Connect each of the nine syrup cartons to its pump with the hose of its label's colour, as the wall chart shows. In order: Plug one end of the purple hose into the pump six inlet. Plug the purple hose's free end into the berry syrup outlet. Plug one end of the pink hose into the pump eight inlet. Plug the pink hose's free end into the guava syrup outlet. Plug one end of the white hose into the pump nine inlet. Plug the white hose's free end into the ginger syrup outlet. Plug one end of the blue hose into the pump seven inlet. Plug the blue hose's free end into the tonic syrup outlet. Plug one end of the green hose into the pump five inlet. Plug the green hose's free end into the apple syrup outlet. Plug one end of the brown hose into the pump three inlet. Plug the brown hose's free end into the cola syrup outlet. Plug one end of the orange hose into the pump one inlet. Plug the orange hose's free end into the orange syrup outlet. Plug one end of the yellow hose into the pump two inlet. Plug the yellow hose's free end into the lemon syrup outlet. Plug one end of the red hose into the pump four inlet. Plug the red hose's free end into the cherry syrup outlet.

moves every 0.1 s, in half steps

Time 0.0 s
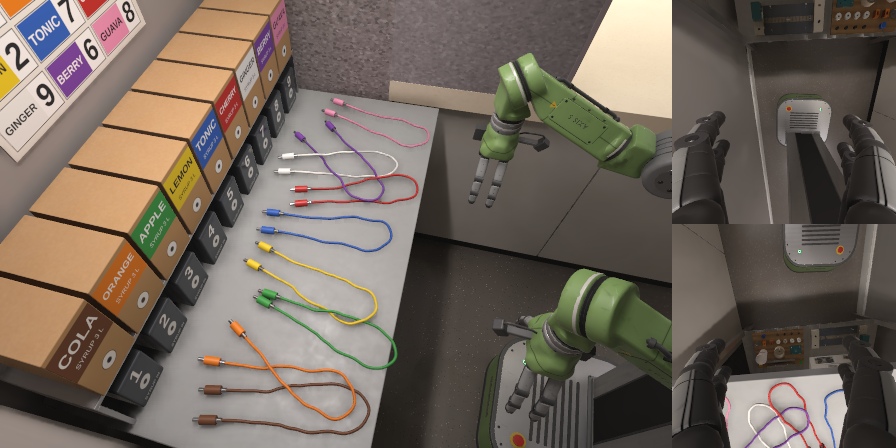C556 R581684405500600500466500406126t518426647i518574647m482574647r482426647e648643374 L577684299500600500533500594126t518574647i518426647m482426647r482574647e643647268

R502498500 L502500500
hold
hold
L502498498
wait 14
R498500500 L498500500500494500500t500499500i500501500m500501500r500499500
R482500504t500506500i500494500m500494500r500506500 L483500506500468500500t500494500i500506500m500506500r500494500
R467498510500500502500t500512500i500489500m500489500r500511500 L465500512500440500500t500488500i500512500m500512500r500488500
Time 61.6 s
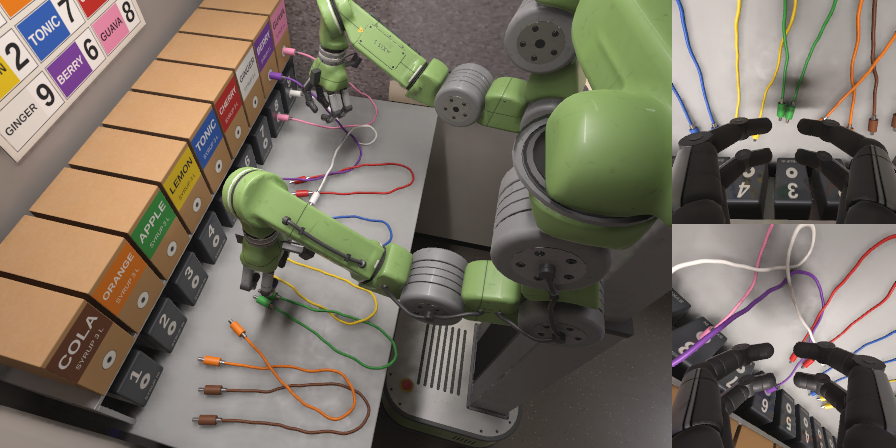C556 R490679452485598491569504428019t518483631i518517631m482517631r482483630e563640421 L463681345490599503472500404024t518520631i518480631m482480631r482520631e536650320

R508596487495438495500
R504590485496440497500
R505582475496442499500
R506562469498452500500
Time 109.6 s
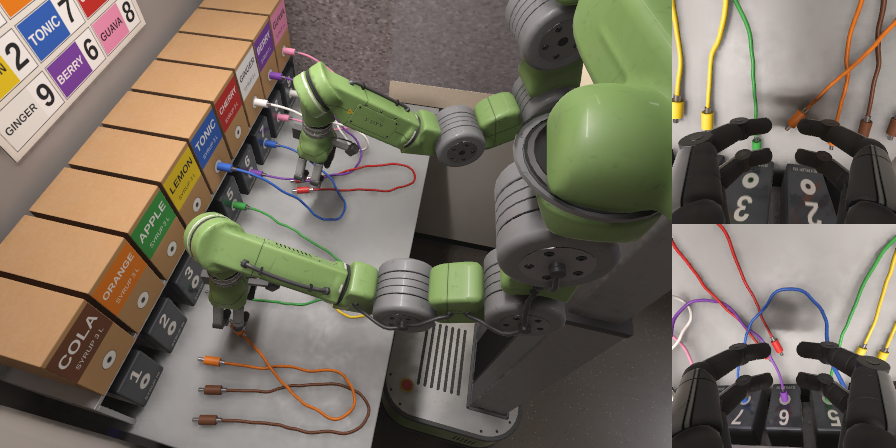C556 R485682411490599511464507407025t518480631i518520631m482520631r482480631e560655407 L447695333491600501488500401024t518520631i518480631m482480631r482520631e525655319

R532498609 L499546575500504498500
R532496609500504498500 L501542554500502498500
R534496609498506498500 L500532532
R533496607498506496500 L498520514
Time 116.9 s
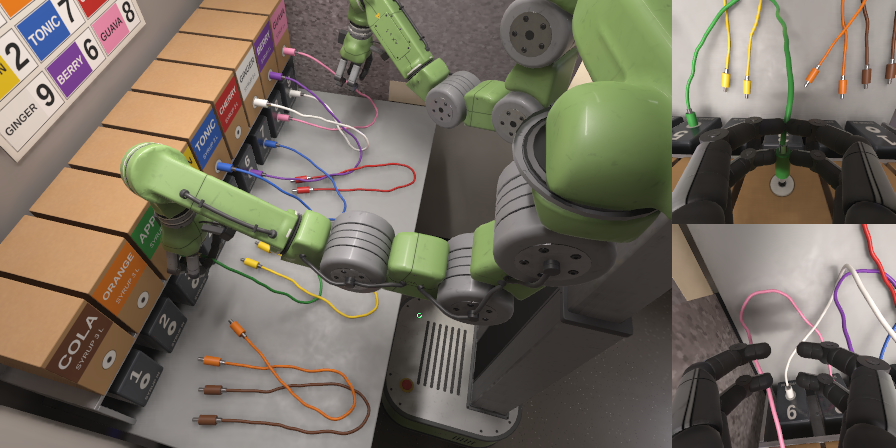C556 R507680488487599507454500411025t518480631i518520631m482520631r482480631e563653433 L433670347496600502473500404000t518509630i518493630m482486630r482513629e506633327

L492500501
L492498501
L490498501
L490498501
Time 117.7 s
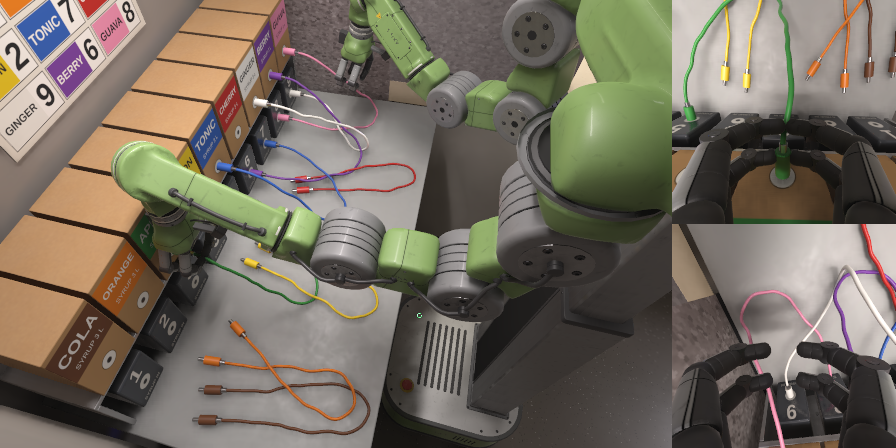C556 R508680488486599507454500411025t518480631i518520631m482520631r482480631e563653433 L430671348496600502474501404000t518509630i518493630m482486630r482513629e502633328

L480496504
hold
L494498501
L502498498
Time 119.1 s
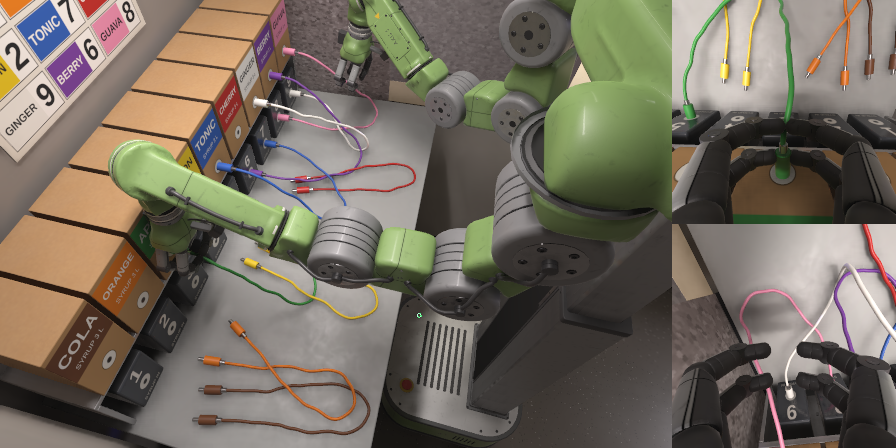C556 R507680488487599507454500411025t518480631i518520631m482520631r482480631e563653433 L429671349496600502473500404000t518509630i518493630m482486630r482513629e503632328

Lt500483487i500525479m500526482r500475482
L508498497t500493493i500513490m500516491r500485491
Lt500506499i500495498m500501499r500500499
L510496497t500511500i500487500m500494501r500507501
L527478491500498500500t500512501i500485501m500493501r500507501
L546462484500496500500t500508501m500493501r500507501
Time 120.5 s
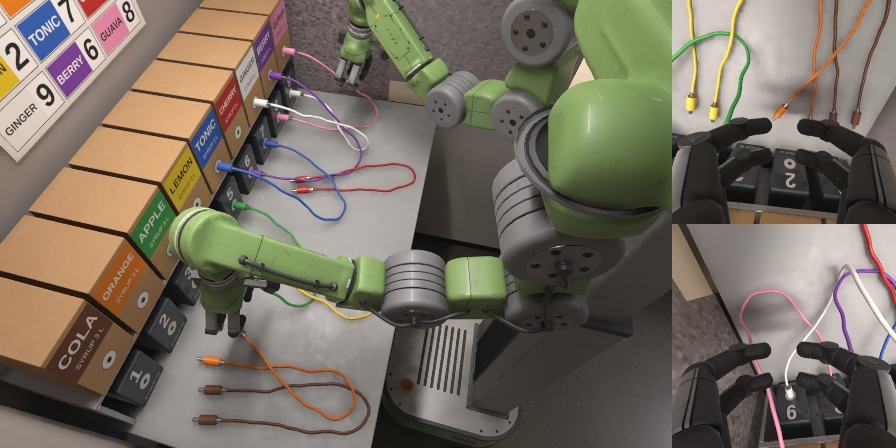C556 R507680488487599507454500411025t518480631i518520631m482520631r482480631e562653433 L450679325491600502488501401024t518520630i518480631m482480631r482520631e528645316

Re502494498 L512568420498490502500e526538479
L512566420499490504500e524538481
L513568424499490504500
L511568430500490502500
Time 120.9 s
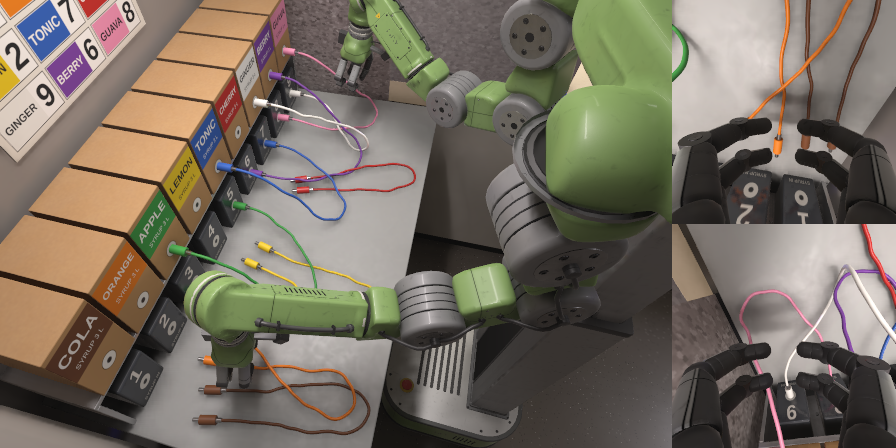C556 R508680488487599507454500411025t518480631i518520631m482520631r482480631e563652433 L452696306489599501497500400024t518520630i518480631m482480631r482520631e533653311

L509554446500492502500
L507538463498494502500
L504522481
L497510494
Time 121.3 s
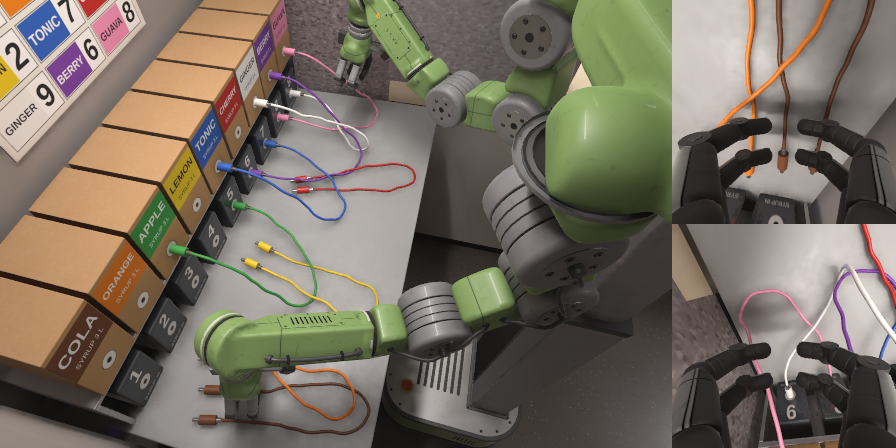C556 R507680488487599507454500411025t518480631i518520631m482520631r482480631e563652433 L453706297488599500501501400024t518520630i518480631m482480631r482520631e535657309

hold
hold
hold
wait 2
L500498500
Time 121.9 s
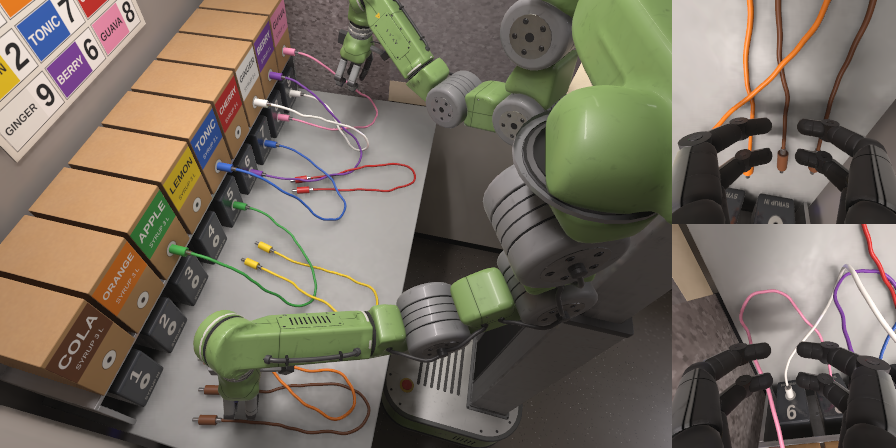C556 R507680488487599507454500411025t518480631i518520631m482520631r482480631e563652433 L452706297488599500501500400024t518520630i518480631m482480631r482520631e535657309

hold
hold
hold
L482506498500502502500
L459514497500504502500
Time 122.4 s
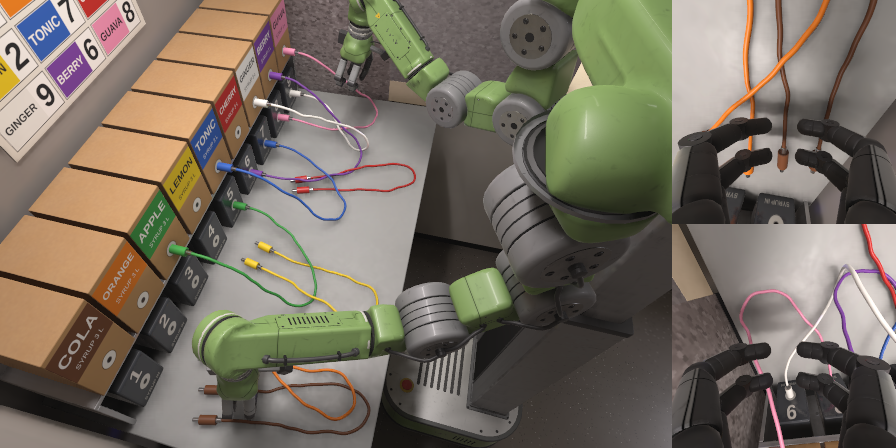C556 R507680488487599507454500411025t518480631i518520631m482520631r482480631e563652433 L450706297488599500500500400024t518520630i518480631m482480631r482520631e533657309

L451526498500506502500
L453534498500506502500
L471536498
L490530499t500498500i500503500m500503500r500497500
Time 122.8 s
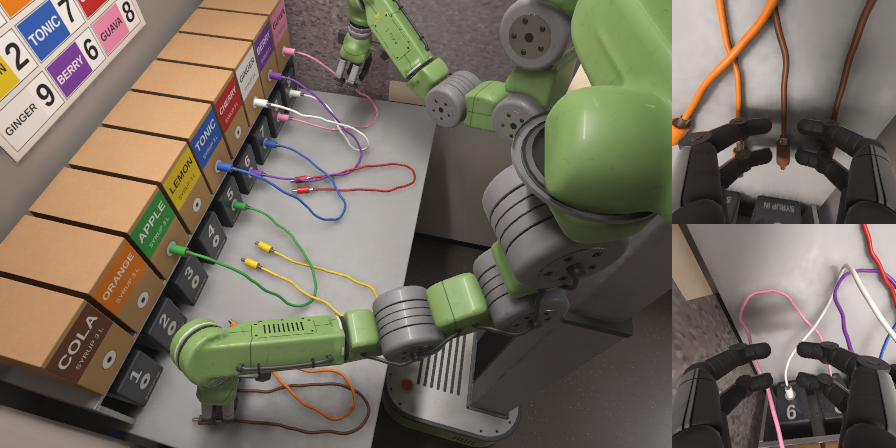C556 R507680488487599507454500411025t518480631i518520631m482520631r482480631e563652433 L441713297488599501497500400024t518520630i518480631m482480631r482520631e525657308

L502518500t500495500i500505500m500505500r500495500
Li500505500m500505500r500495500
Li500505500m500505500r500495500
Lt500497500i500505500m500505500r500495500
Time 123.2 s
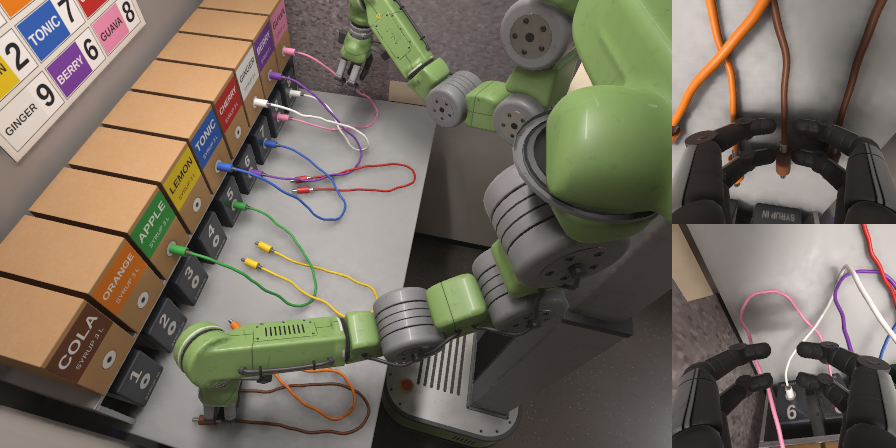C556 R508680488486599507454500411025t518480631i518520631m482520631r482480631e563652433 L441716297487599501497500400015t518516630i518485630m482485631r482516631e525658308

Li500505500m500501500r500499500
Lt500497500i500505500m500500499r500500499
Lt500497500i500505500
Lt500496500i500505500
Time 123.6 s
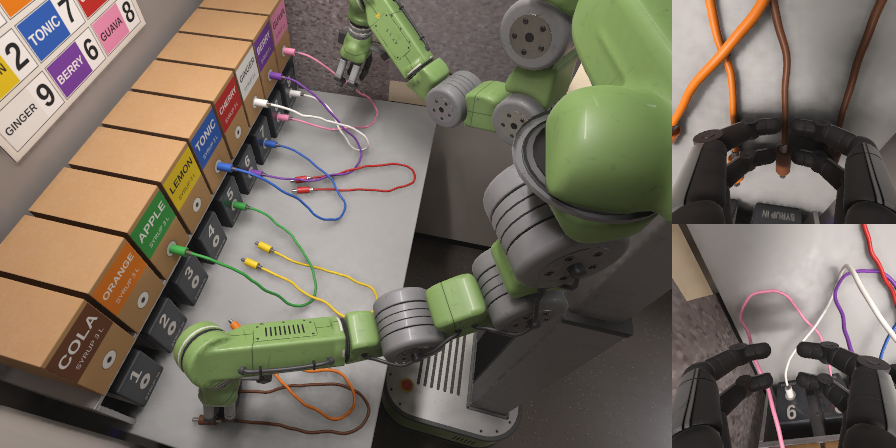C556 R507680488487599507454500411025t518480631i518520631m482520631r482480631e563652433 L441716297487599501497500400006t518512630i518490630m482485631r482516631e525658308

Lt500496500i500505500
Li500505500
Lt500496500i500506500
Lt500497497i500506496m500506497r500494497
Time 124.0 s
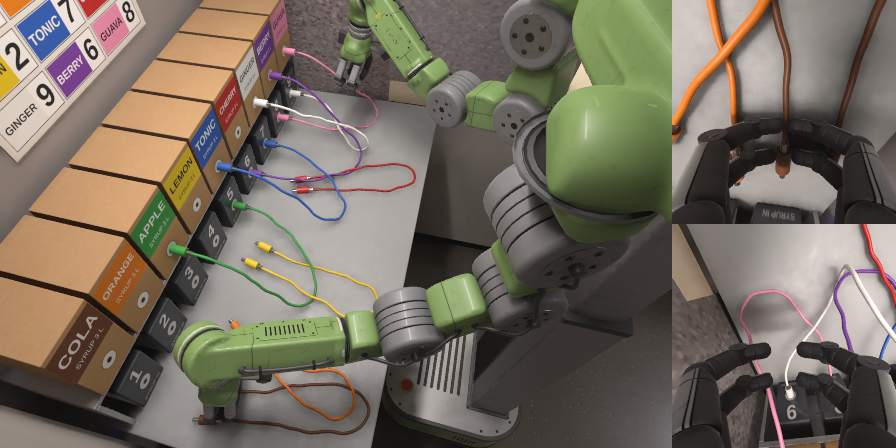C556 R507680488487599507454500411025t518480631i518520631m482520631r482480631e563652433 L441715297487599501497500400002t518511631i518492631m482485631r482516631e525658308

Lt500490492i500517488m500517490r500483490
Lt500483486i500526478m500526482r500474482
Lt500481486i500527477m500527480r500473480
L502500500
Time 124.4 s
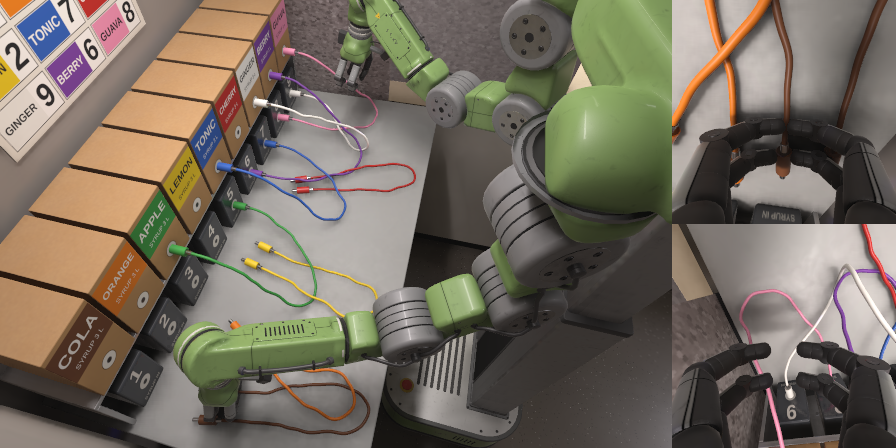C556 R507680488487599507454500411025t518480631i518520631m482520631r482480631e563652433 L441716297487599501497500400000t518510630i518494630m482486630r482514629e525658308

L502484500t500485490i500523483m500523485r500477485
L502456502t500487492i500520486m500520488r500480488
L498434512502504500500t500489493i500518488m500518490r500482490
L492426533506510499500t501491495i500515491m500515492r500485492
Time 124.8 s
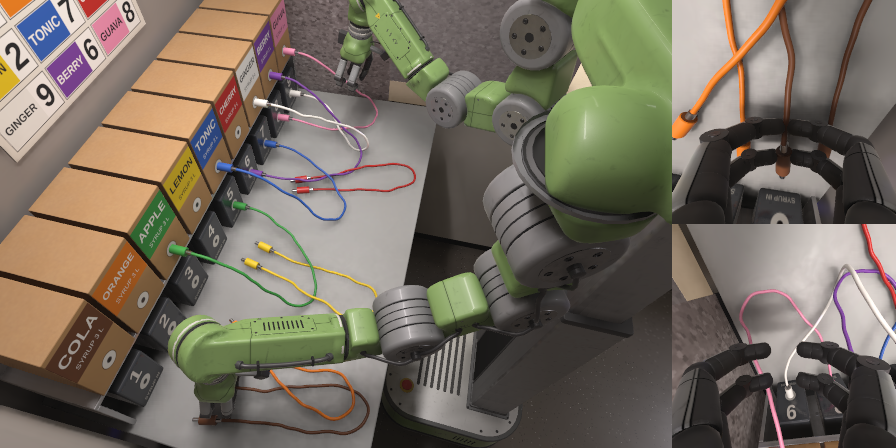C556 R507680488487599507454500411025t518480631i518520631m482520631r482480631e563652433 L441708298487599501496501400000t518510630i518494630m482486630r482514630e525656308

L487438556510516497500t501489493i500518488m500518490r500482490
L481464577513522494500t500487491i500520485m500520487r500480487
L481486589517522494500i500520486m500520488r500480488
L483500593520518496500t500490494i500515490m500515492r500485492
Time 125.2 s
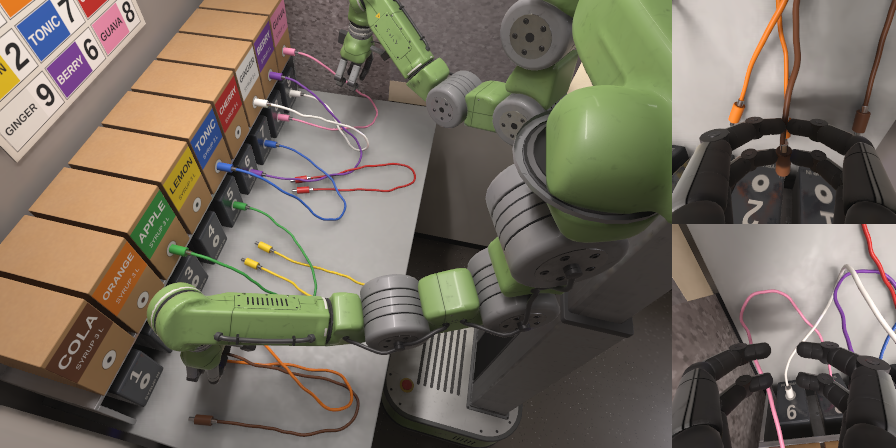C556 R507680488487599507454500411025t518480631i518520631m482520631r482480631e563652433 L437700311490599510484508402000t518510630i518494630m482486630r482514630e519651311

L489508592520514496500t500489493i500518488m500518490r500482490
L493512592520510496500t500487491i500520485m500521487r500479487
L497516591520506496500t500485490i500523483m500523485r500477485
L501518589522504497500t500483488i500525480m500525482r500475482
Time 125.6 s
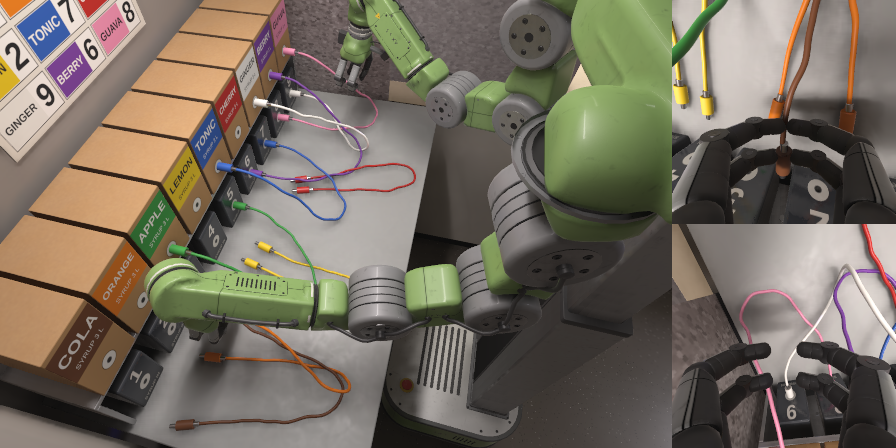C556 R507680488487599507454500411025t518480631i518520631m482520631r482480631e563652432 L435702335496597526475524406000t518510630i518494630m482486630r482514630e514652315

L503516574520502498500t500482486i500527477m500528479r500472479
L503512554514500500500
L500506532510498501500r500472480
L498502514t500483488i500525480m500526482r500474482
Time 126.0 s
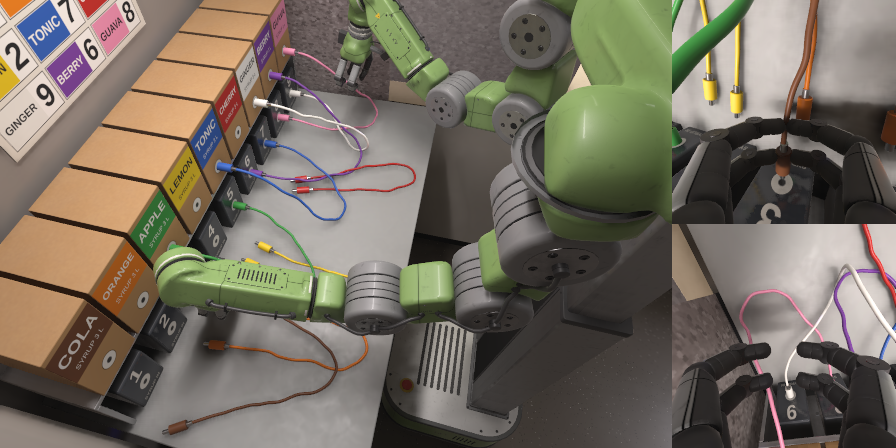C556 R507680488487599507454500411025t518480631i518520631m482520631r482480631e563652433 L435705348498593536475534410000t518509630i518494630m482486630r482514630e513654318

Lt500487491i500521485m500521487r500479487
Lt500490494i500516490m500516491r500484491
Lt500492495i500514491m500514492r500486492
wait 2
L494498499
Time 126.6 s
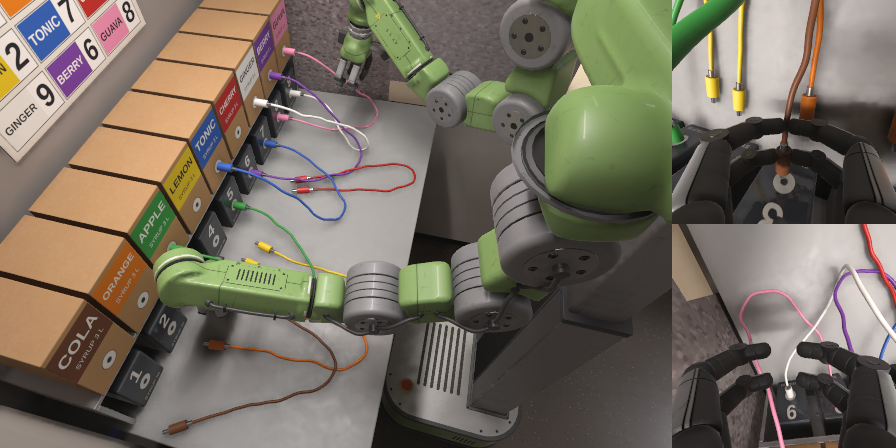C556 R507680488487599507454500411025t518480631i518520631m482520631r482480631e563652433 L435705348498593537475535410000t518510630i518494631m482486630r482514630e513654318

L488498499500498498500
L488498501
L490500501
L492498501
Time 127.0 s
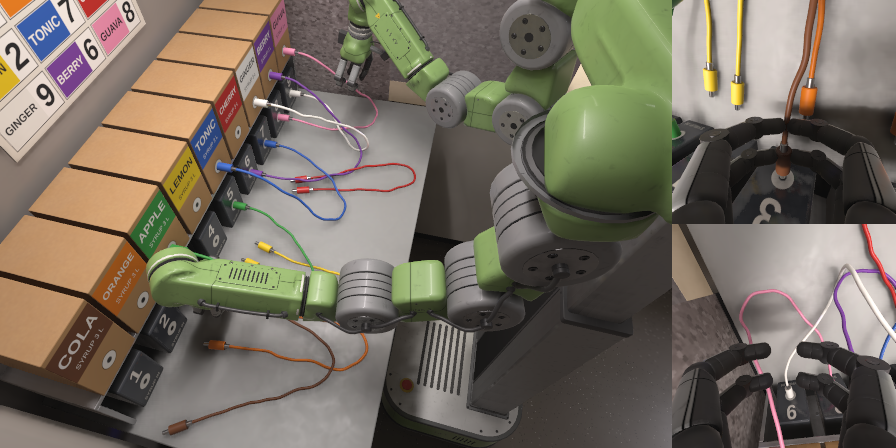C556 R507680488487599507454500411025t518480631i518520631m482520631r482480631e563652433 L432705349498593537476535410000t518510630i518494631m482486630r482514630e510652318

L492498501
L490498503
L486498504t500489493i500517488m500517490r500483490
L484498502t500487492i500520486m500520488r500480488
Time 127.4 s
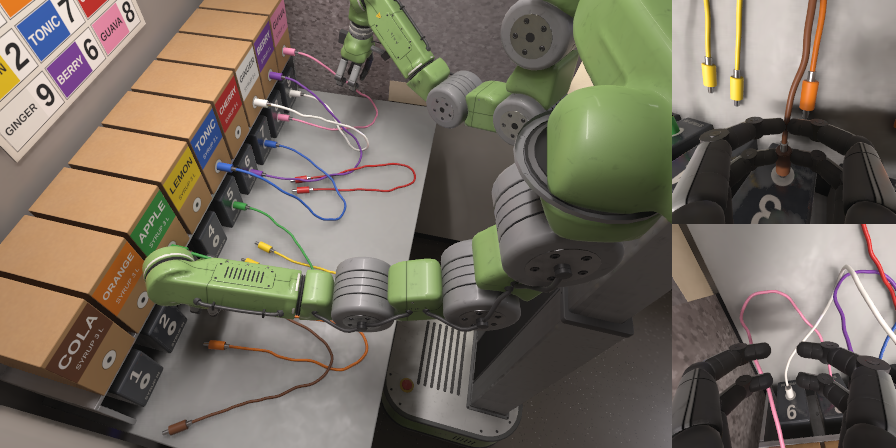C556 R508680488486599507454500411025t518480631i518520631m482520631r482480631e563652433 L431705349498593537476535410000t518510630i518494631m482486630r482514630e508651318

L484498502t500485490i500522483m500522486r500478486
L480496504t500484488i500524480m500525483r500476483
L476496505t500482487i500526478m500527481r500473481
Lt500481486i500527476m500528479r500472479
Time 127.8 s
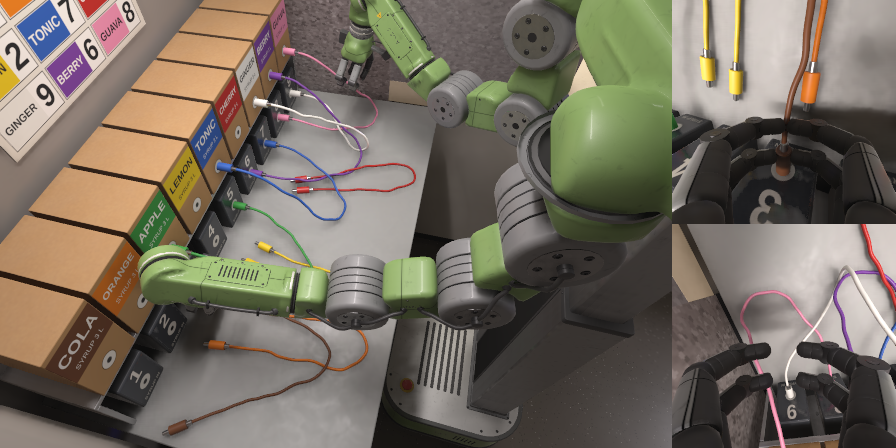C556 R508680488486599507454500411025t518480631i518520631m482520631r482480631e563652433 L428705350498593537476535410000t518509630i518494630m482486630r482514630e505650319

Li500527477r500472480
L494496499
L504496498
L504496498
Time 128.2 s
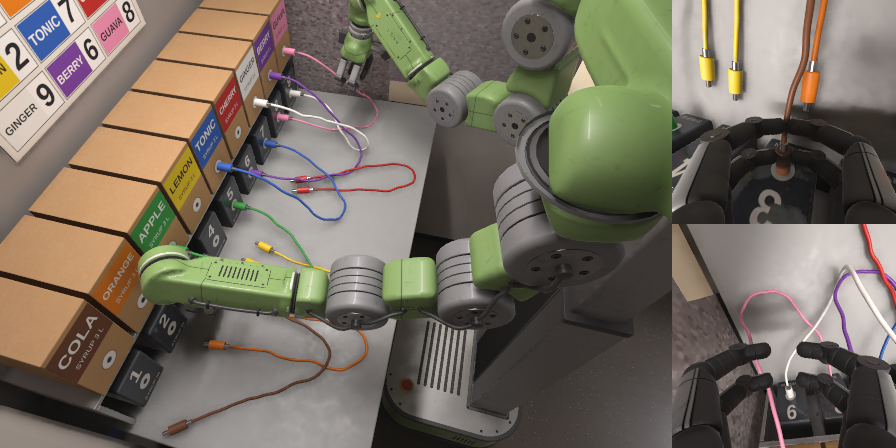C556 R507680488487599507454500411025t518480631i518520631m482520631r482480631e563652433 L428705350498593537476535409000t518509630i518494630m482486630r482514630e506651319

hold
hold
L504496498t500482487i500527478m500528480r500473480
Lt500488491i500519485m500521486r500479486
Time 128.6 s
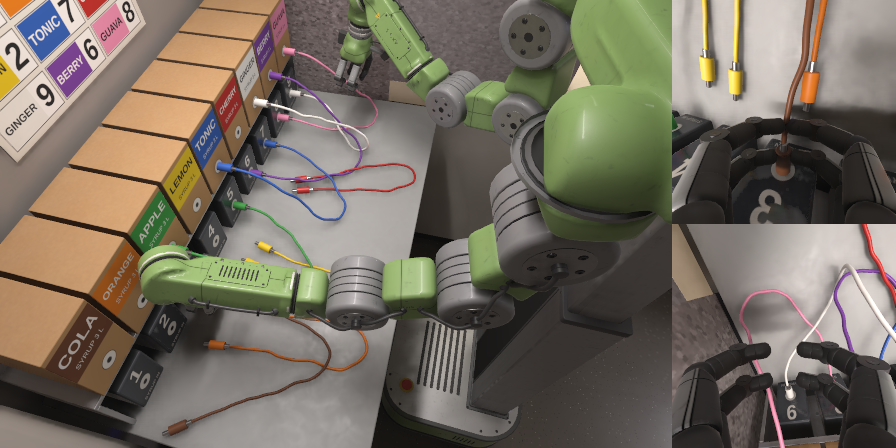C556 R507680488487599507454500411025t518480631i518520631m482520631r482480631e563652433 L429705350498593537476535410000t518509630i518494630m482486630r482514630e507651319

L504498498t500501497i500502495m500506495r500494495
L505494495t500510501i500488500m500495500r500505500
L509476479498500500500t500511501i500485500m500493500r500507500
L515458458494500501500t500511502i500485501m500492501r500507501
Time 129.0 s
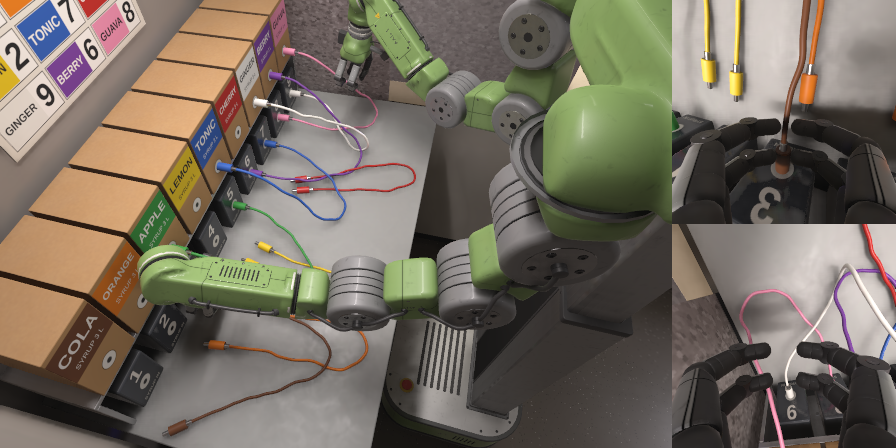C556 R507680488487599507454500411025t518480631i518520631m482520631r482480631e563652432 L429703348498593536476535409015t518517630i518486630m482484630r482517630e508651318

L520458433488500503500t500504501i500493501m500495501r500504501
L524468414480500504500t500499500i500500501m500501500r500499500
L522480405476496503500r500498500
L520490401476490501500
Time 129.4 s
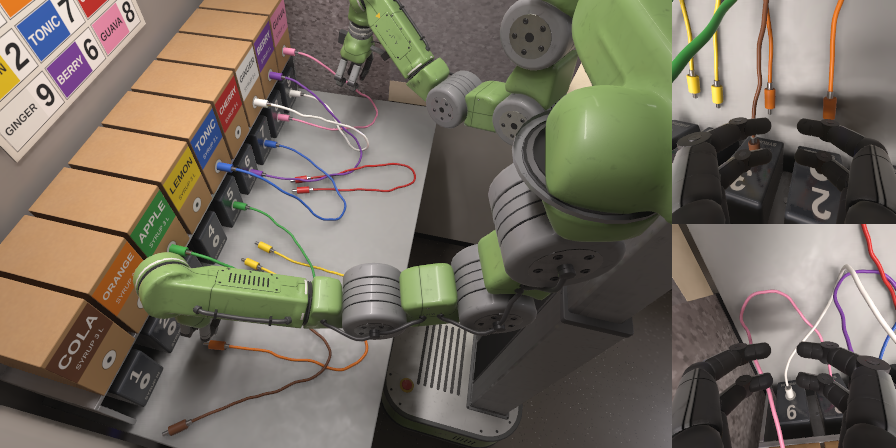C556 R508680488487599507454500411025t518480631i518520631m482520631r482480631e563652433 L433696333495596526476524406025t518520631i518479631m482480631r482520631e513650314

L516498399476480501500m500501500
L514504400478468499500i500501500
L512510400477458497500e510498485
L510516400477450497500
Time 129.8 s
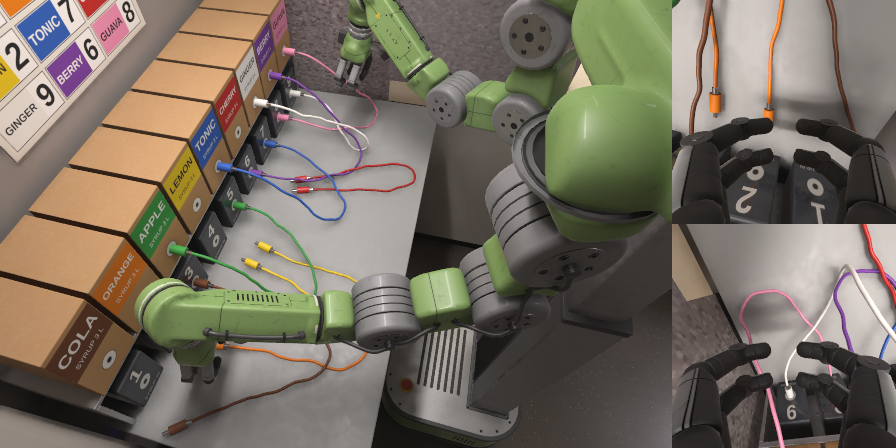C556 R507680488487599507454500411025t518480631i518520631m482520631r482480631e563652433 L435697309491599507498507400021t518519630i518481631m482481630r482518630e517650310

L508522404477446495500
L509530412479448493500
L508532435485460494500
L507528457490472497500
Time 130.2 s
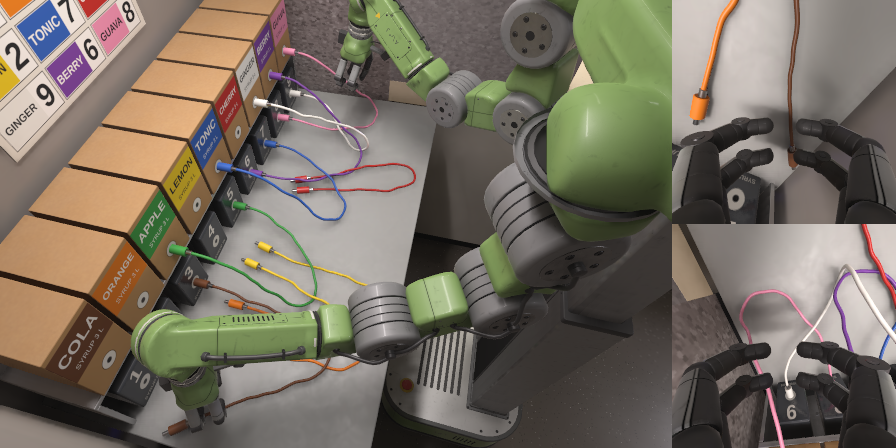C556 R507680488487599507454500411025t518480631i518520631m482520631r482480631e563652432 L437702291495600492531494405021t518519630i518482631m482481630r482518630e515651307

L503518479494486499500
L499508490
hold
hold
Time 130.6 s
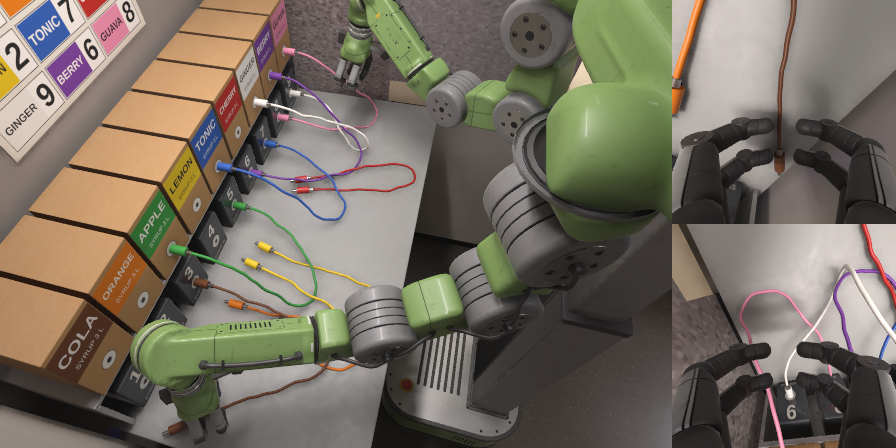C556 R507680488487599507454500411025t518480631i518520631m482520631r482480631e563652432 L437706287497599488539490408021t518519630i518482631m482481630r482518630e514652306

hold
L479516491502498504500
L459536481507498507500
L466544484507498507500
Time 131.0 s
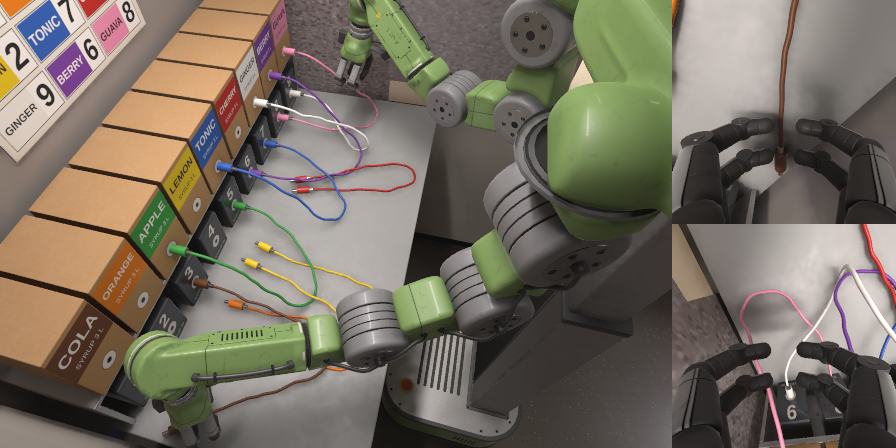C556 R507680488487599507454500411025t518480631i518520631m482520631r482480631e563652432 L431711285495599491540494409021t518519630i518482631m482481630r482518630e511652305

L483542492t500498500i500503500m500503500r500497500
L496528497t500495500i500505500m500505500r500495500
L502510500i500505500
Lt500496500i500505500m500505500r500495500
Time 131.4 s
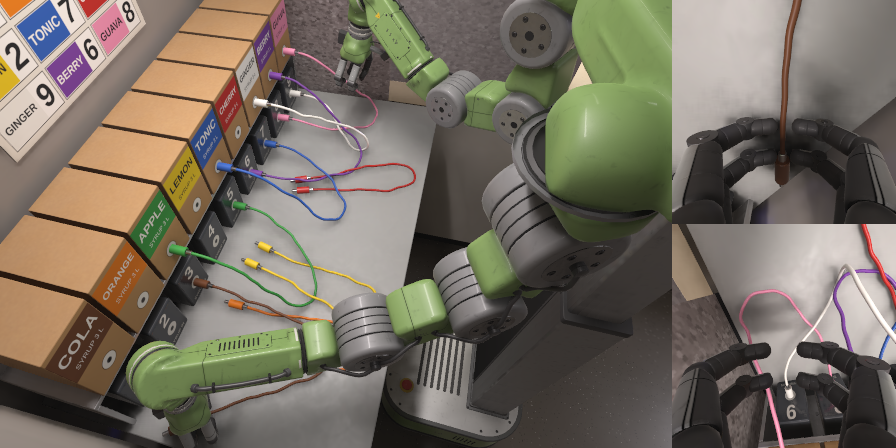C556 R507680488487599507454500411025t518480631i518520631m482520631r482480631e563652432 L430716284494599492541495409012t518514630i518486630m482486630r482514630e510654304

Lt500497500i500505500m500505500r500495500
Lt500497500i500504500m500505500r500495500
Lt500497500i500504500m500505500r500495500
Lt500496500i500504501m500499500r500501500
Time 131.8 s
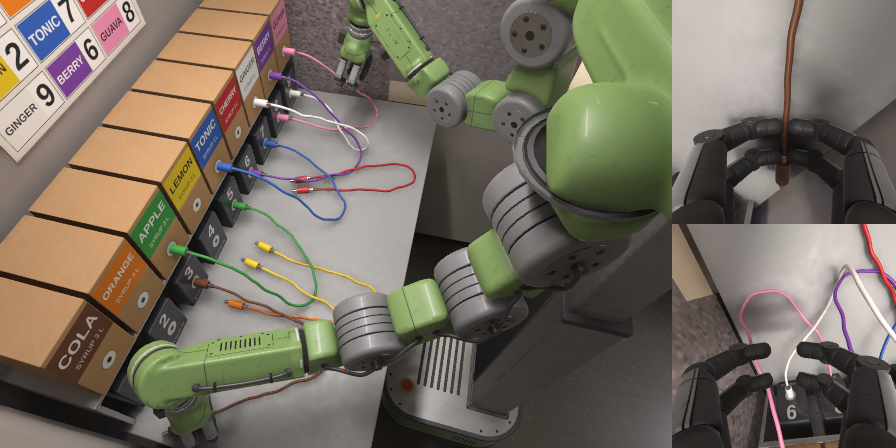C556 R507680488487599507454500411025t518480631i518520631m482520631r482480631e563652432 L430716285494599492541495409005t518511631i518490630m482489631r482511631e510654304

Lt500496500i500504501m500499500
Lt500495499i500505500r500500499
L502502498i500506500
Lt500496497i500506497m500506497r500495497
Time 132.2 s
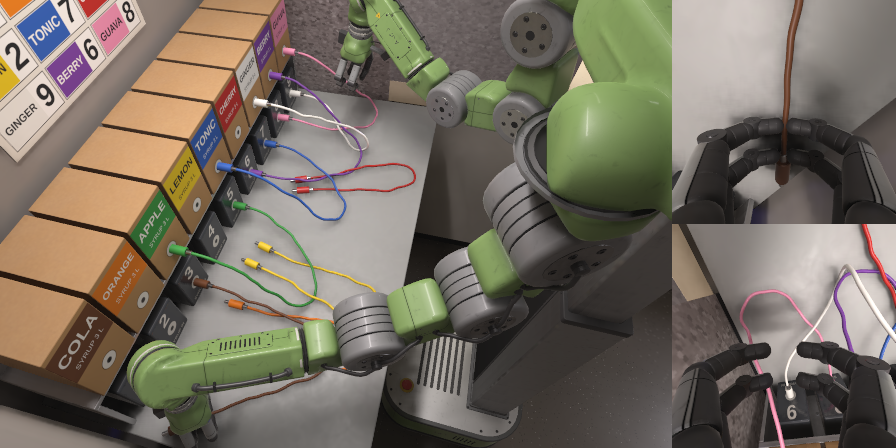C556 R507680488487599507454500411025t518480631i518520631m482520631r482480631e563652432 L430716285494599492541495409002t518509632i518492631m482488631r482512631e510654304

Lt500489492i500516489m500517490r500484490
Lt500482486i500525479m500525481r500475482
Lt500480484i500528476m500527478r500474479
L502498500t500481485i500527477m500526479r500474480
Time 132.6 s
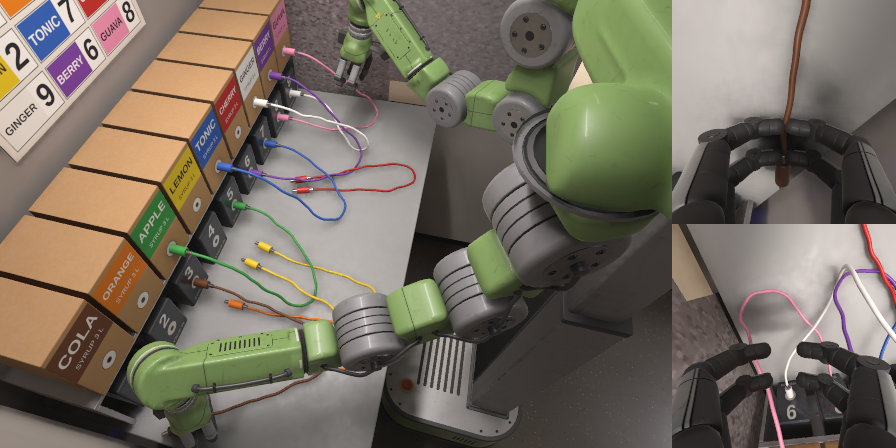C556 R507680488487599507454500411025t518480631i518520631m482520631r482480631e563652432 L430716284494599492541495409000t518508630i518493630m482491629r482509629e510654304

L502476500m500526480
L502446500i500527479
L504420501500508500500
L507406505502518500500
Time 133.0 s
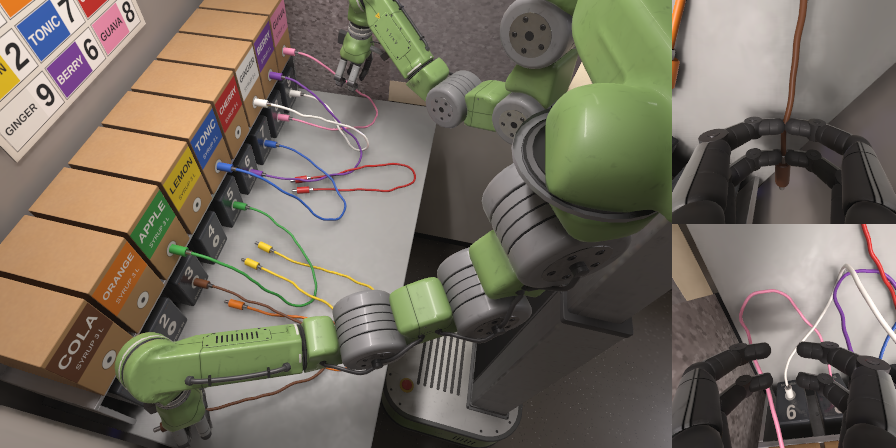C556 R507680488487599507454500411025t518480631i518520631m482520631r482480631e563652432 L430706285493599492538495408000t518508630i518493630m482491629r482509629e510651304

L509400509502530500500i500527478
L512400513504540500500
L512402519504552498500
L511406521505558495500
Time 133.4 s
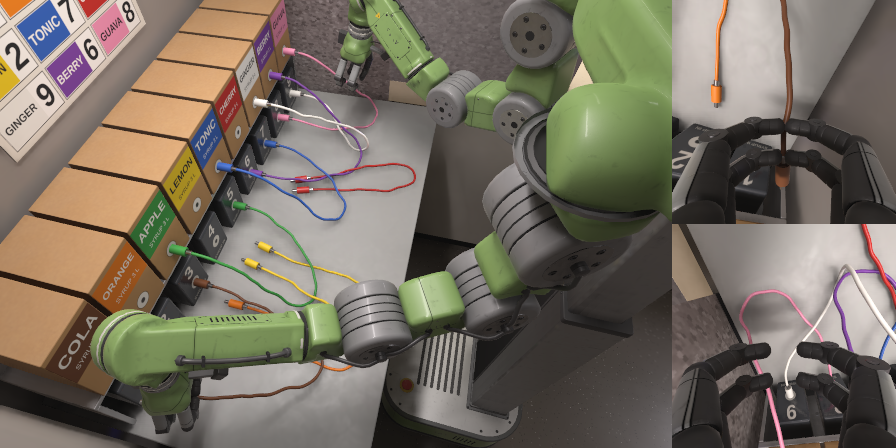C556 R507680488487599507454500411025t518480631i518520631m482520631r482480631e563652432 L432683288491600497505497400000t518508630i518493630m482491629r482509629e511643304

L495414523505558495500
Re498502500 L475426525504552498500e466428500
L465452523502534498500
L464482517502514498500
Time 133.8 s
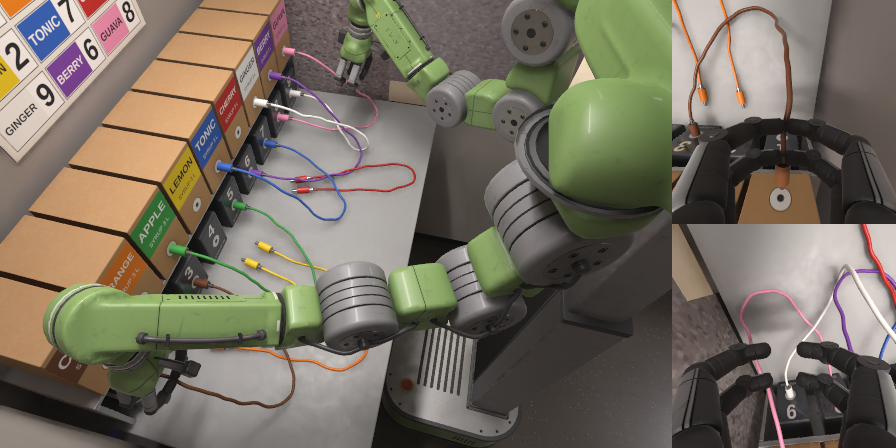C556 R507680488487599507454500411025t518480631i518520631m482520631r482480631e563652433 L427670293494600502474500403000t518508630i518493630m482491629r482509629e505630304

L473498509502504500500
L486498504
L498498500
hold
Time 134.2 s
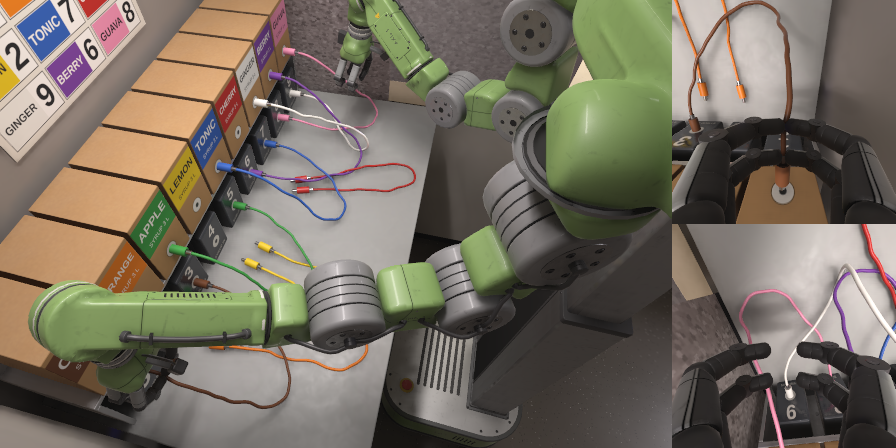C556 R507680488487599507454500411025t518480631i518520631m482520631r482480631e563652432 L423670294493600502473501404000t518508630i518493630m482491629r482509629e501628304

hold
hold
hold
L500498500500498496500
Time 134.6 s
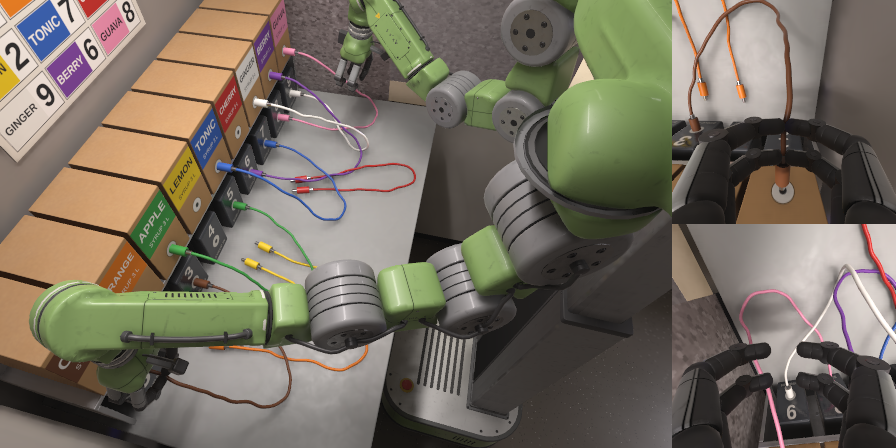C556 R507680488487599507454500411025t518480631i518520631m482520631r482480631e563652433 L423670294494600502474501404000t518508630i518493630m482491629r482509629e501629304

L498496500499498492500
L496496500
L496498500
L494498501
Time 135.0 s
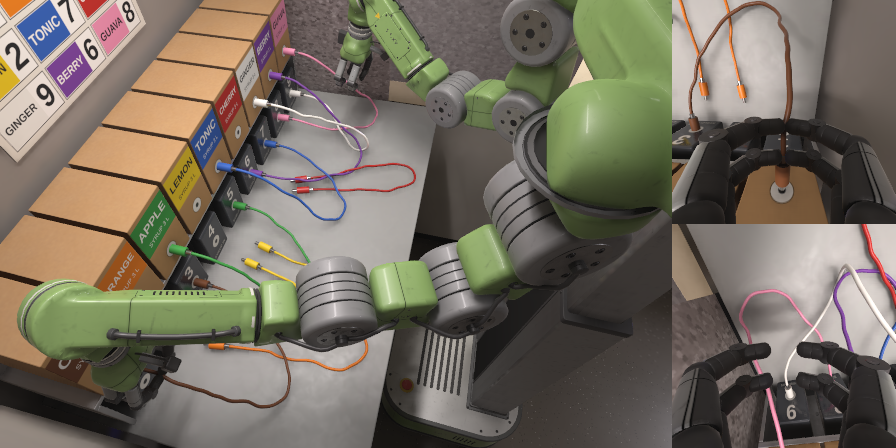C556 R507680488487599507454500411025t518480631i518520631m482520631r482480631e563652432 L422670294497600502474501403000t518508630i518493630m482491629r482509629e499626304

L492498501
L492498503
L490498503
L490498503
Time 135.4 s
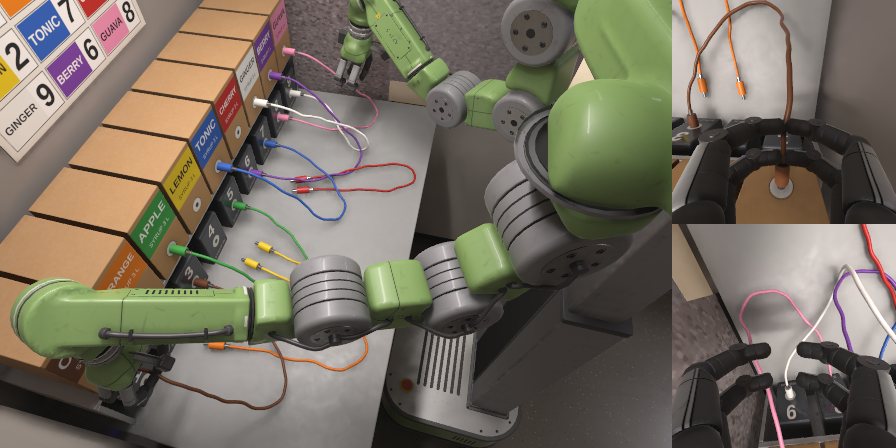C556 R507680488487599507454500411025t518480631i518520631m482520631r482480631e563652432 L420670295497600502474501403000t518508630i518493630m482491629r482509629e497625304

L489496505
L487498506
L486500504
L483496506
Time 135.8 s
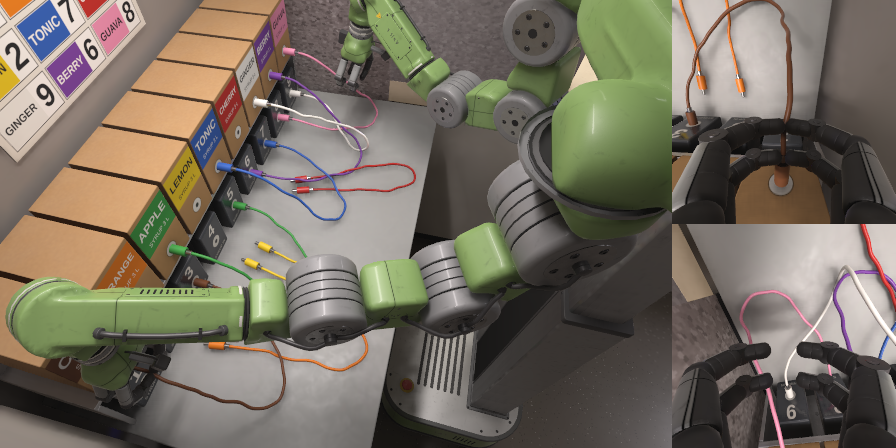C556 R508680488486599507454500411025t518480631i518520631m482520631r482480631e563652433 L418670295497600502475501403000t518508630i518493630m482491629r482509629e495625304

L481496506
L483498506498500500500
L490496503
L498496500
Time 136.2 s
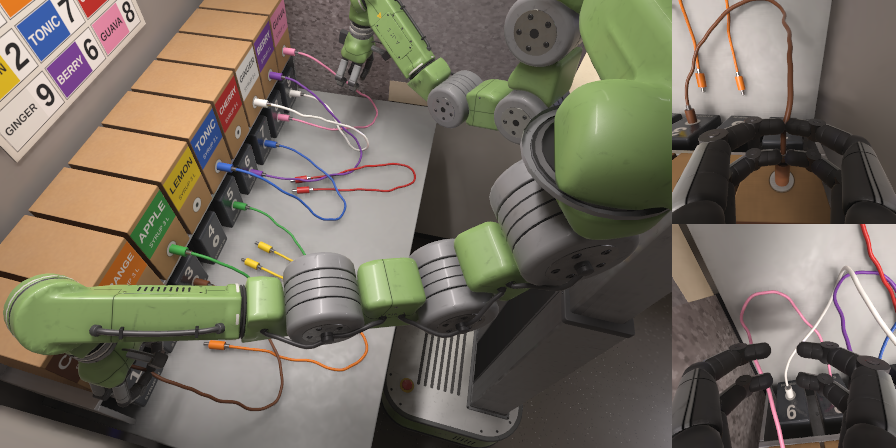C556 R508680488486599507454500411025t518480631i518520631m482520631r482480631e563652433 L417670296497600501475501403000t518508630i518493630m482491630r482509629e493624305

L504496500
L504496500
hold
hold
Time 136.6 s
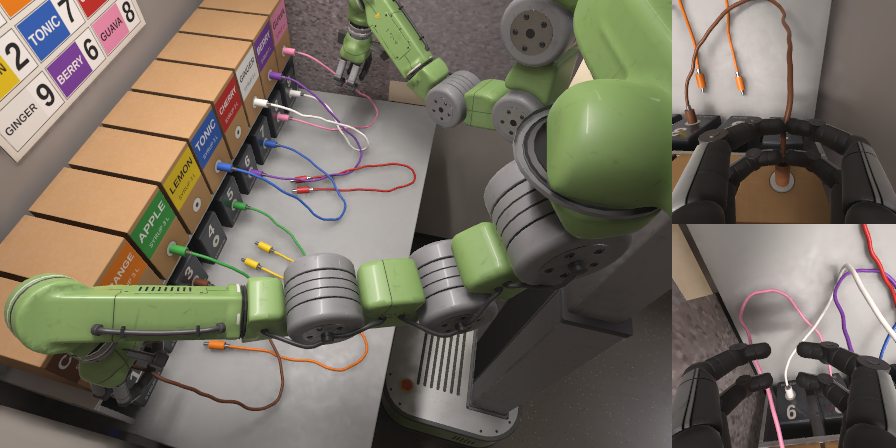C556 R507680488487599507454500411025t518480631i518520631m482520631r482480631e563652433 L418670296497600501474500403000t518508630i518493630m482491630r482509629e495625305

L504496500t500482486r500475481
Lt500488491i500519486m500519487r500482487
L504498500t500501497i500502496m500503496r500498497
L508494499t500511501i500489501m500491501r500510501
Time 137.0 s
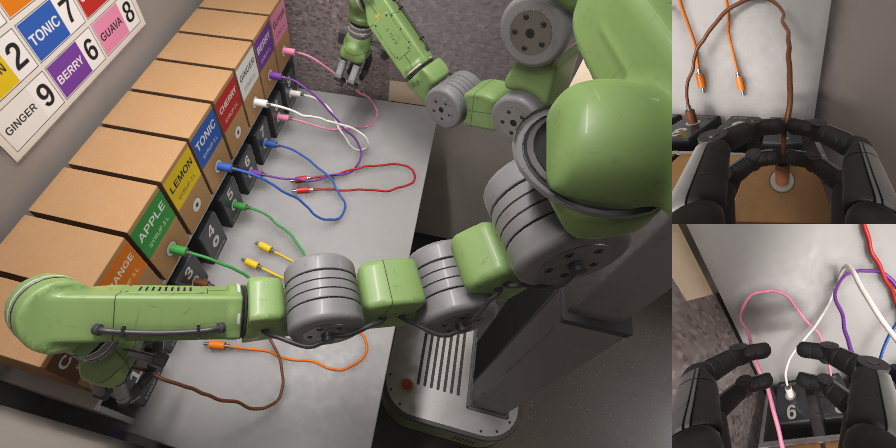C556 R507680488487599507454500411025t518480631i518520631m482520631r482480631e563652433 L418670296497600501474500403000t518509630i518493630m482491630r482509629e495625305

L526476495t500512501i500486501m500489501r500512502
L549460488500498502500t500511501i500485501m500487502r500513502
L577470486500494502500t500504500i500493501m500493501r500506501
L596496494502492502500i500498500m500498500r500501500
